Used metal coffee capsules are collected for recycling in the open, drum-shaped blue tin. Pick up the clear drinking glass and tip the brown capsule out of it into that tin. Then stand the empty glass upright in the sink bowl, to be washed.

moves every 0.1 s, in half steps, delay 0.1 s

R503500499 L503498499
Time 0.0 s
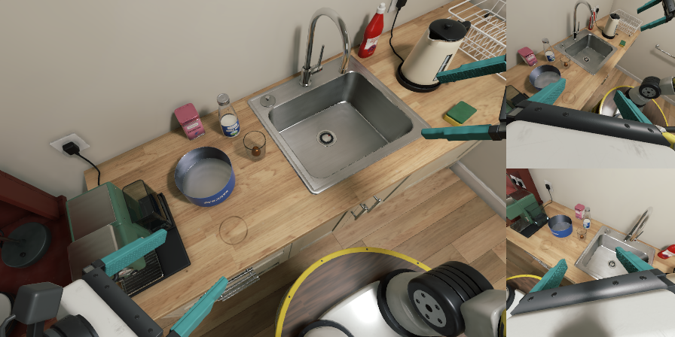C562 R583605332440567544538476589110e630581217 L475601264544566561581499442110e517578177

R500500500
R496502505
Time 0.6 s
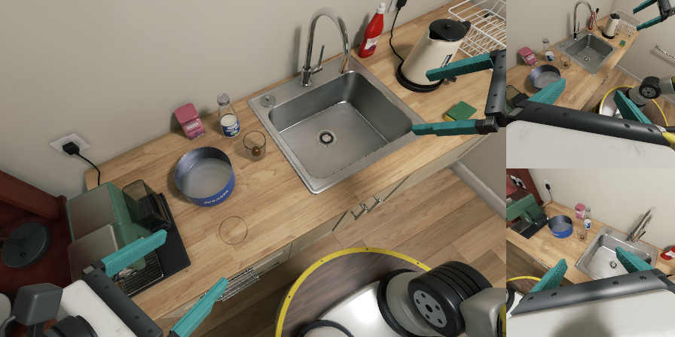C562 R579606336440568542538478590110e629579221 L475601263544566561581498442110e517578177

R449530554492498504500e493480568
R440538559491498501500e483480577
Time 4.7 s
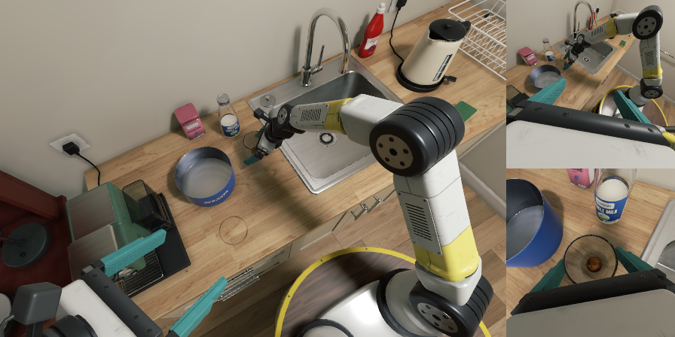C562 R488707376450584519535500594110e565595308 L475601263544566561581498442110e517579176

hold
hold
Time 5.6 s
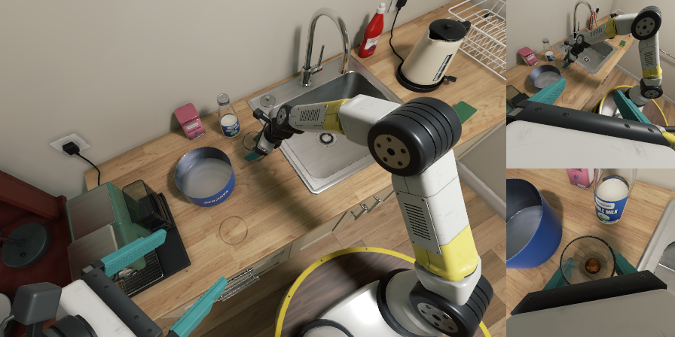C562 R488708377450584519535500594077e564596308 L475601264545566561581498442110e517578176

hold
R501486498
R499470496
R495446492506494502500
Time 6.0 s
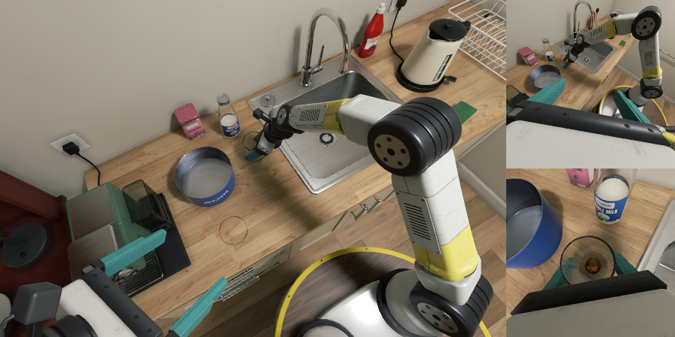C562 R488707376450585519535500594077e564596308 L475601264545566561581498442110e517578176

R490428488511488504500
R480424484515482505500
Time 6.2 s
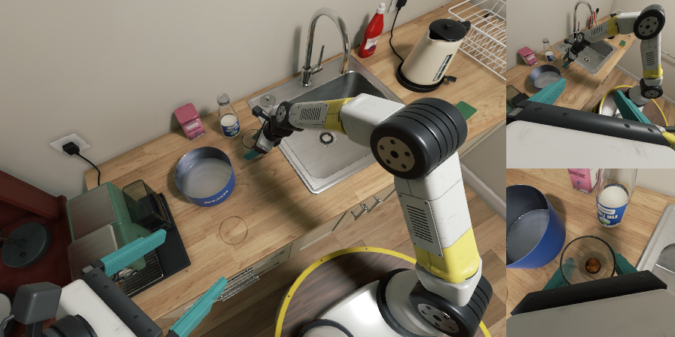C562 R487702376449584519534499594077e565593305 L475601264545566561581498442110e517579176

R471426481521476507500
R461432479523474508500
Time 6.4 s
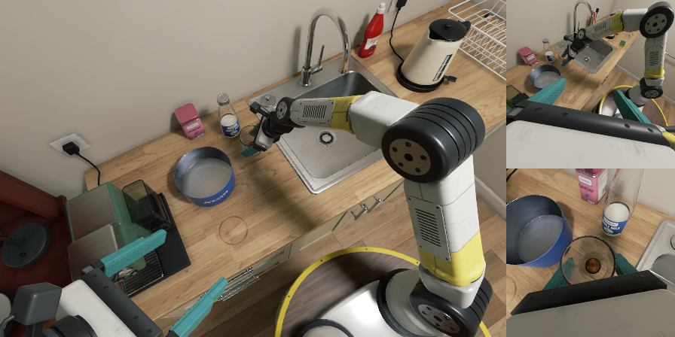C562 R485694374446582521527494596077e568590302 L475601263545566561581498442110e517579176

R456438482523476508500
R448444485524476509500
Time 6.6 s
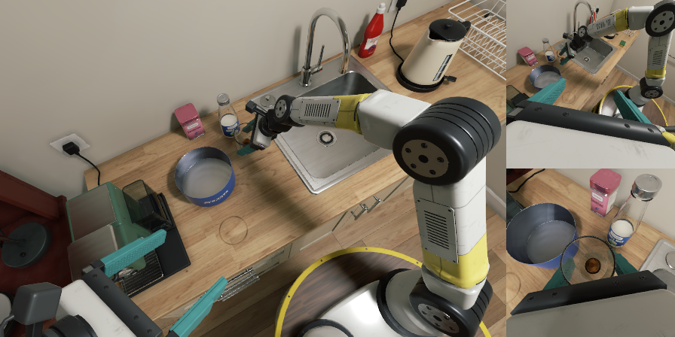C562 R480686372442578522518486597077e570588300 L475601263545566561581498442110e517578176

R443448486526476510500
R439454486526476510500
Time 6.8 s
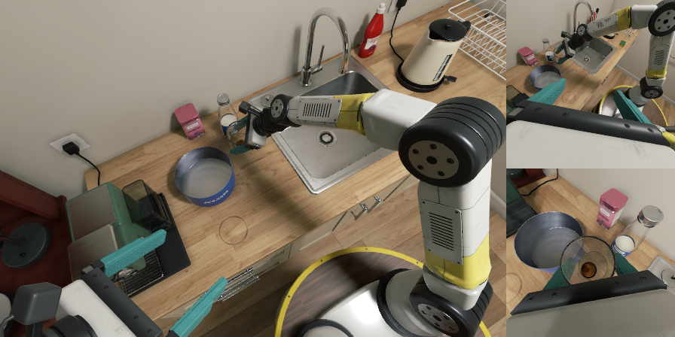C562 R474680370437574524509477597077e571587299 L475601263545566561581498442110e517578176

R436458490527478508500
R432464493527478508500
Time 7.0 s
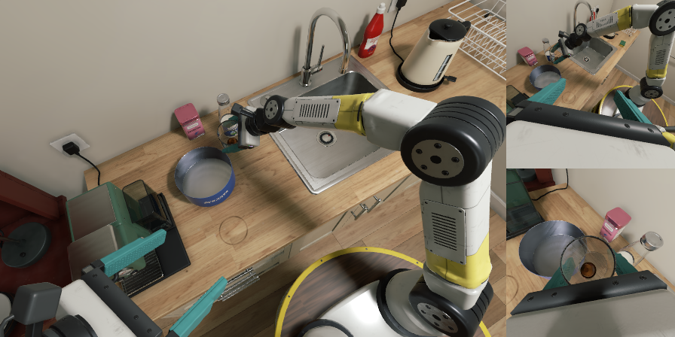C562 R467676369433570525501468595077e572587300 L475601263545566561581498442110e517578176

R431472492527478508500
R428486493529480508500
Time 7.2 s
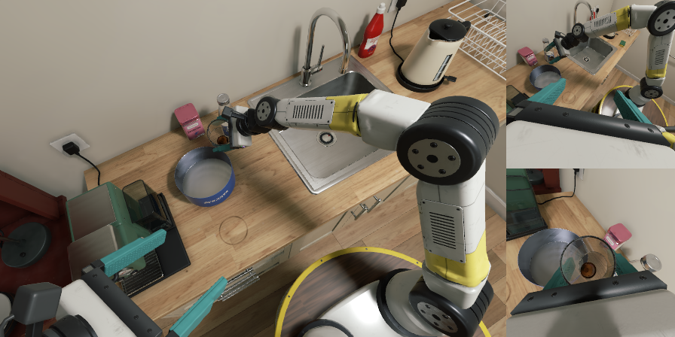C562 R459672368429566526494458591077e570588301 L475601263545566561581498442110e517578176

R425498494529482508500
R424514494527482508500
